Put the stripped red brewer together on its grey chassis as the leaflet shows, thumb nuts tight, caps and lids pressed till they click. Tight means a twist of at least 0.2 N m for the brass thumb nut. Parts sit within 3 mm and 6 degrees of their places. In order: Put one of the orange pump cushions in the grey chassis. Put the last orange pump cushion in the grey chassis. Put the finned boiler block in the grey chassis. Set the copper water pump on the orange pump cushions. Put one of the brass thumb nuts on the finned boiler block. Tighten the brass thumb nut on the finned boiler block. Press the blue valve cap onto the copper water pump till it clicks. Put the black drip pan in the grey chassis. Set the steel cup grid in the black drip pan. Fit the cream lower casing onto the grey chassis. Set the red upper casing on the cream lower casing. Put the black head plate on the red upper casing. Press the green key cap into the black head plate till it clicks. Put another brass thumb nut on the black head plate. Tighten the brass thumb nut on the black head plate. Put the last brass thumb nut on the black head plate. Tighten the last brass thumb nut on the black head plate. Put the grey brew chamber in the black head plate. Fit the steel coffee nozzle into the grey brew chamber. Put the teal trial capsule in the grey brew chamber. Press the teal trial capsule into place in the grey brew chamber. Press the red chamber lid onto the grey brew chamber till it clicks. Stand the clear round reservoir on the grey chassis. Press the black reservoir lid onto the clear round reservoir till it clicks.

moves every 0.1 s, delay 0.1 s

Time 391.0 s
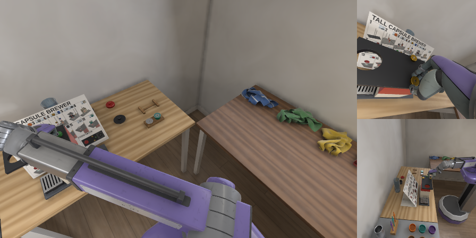C549 R372651345499600499487501599019t514531622i523565623m506565623r492528567l484531558e406604312

R500500500500551499500t504510496i499493498r500500497
R500499500500547499500
R500499499500531499500
R500499499500512499500
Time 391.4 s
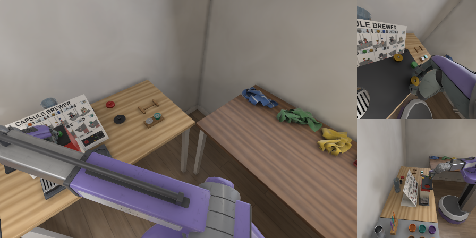C549 R372651345499600500556501583019t515531621i523565623m506566623r492528565l484531557e384604314

hold
hold
Rt501505499i500496499m500496499r500500499l499500500
R500499499500497500500t499500500i500499500m500499500r500500501l500500501
R501499499500486500500t500499500i500501500m500501500r500500501l501500500
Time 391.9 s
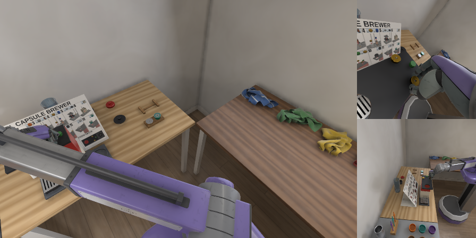C549 R372651345500600500557500582020t515530622i524566623m506566623r492528565l483531557e384604314

R501499499500474500500r500500499l501500500
R501499500500462500500t500499500i500501500m500501500r500500499
R501499500500453501500t500499500
R502499500500450501500t500498500i500501500m500501500
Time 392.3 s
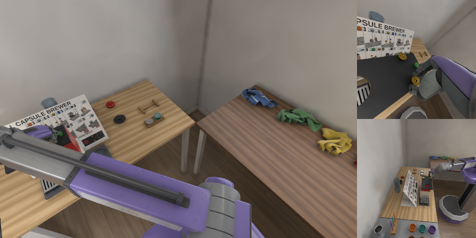C549 R371651345500600499517500599024t515529622i524568623m505568623r492528566l484531557e397604311

R503499500500449501500m500501499
R503498500500449501500
R502498500500450501500t500499500r500500503l500499504
R502499501500450502500t500499500m501500500l499500509
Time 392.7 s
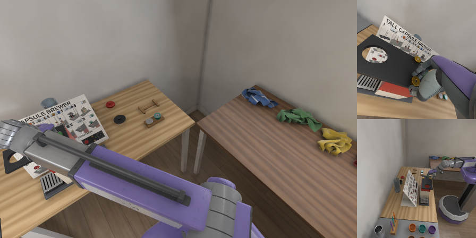C549 R372651345501600499445501584026t515527622i524568623m505569622r492528566l484531557e415604317

R502499501500449502500t500499500i500501500r499502507l499500506
R502499502499449501500l500500504
R502499502499449501500r499501504l500502507
R501499502499450501500r500501503
